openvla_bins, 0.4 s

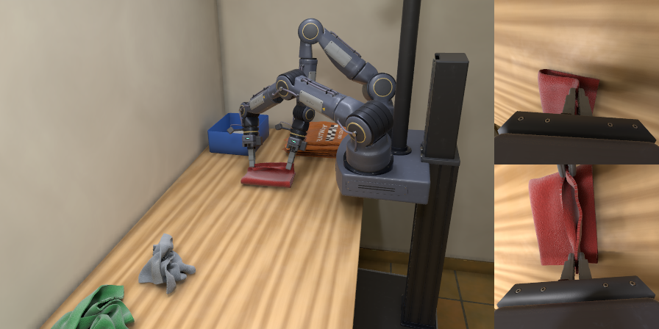R 171 8 1797, -25 96 14, 28 -7 96, 7. L 22 -2 1837, 5 100 6, 28 -7 96, 5. Base. Camera 809, -5 -91 -41

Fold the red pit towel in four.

128 128 128 128 128 128 14 128 129 128 127 128 128 0 128 128 128
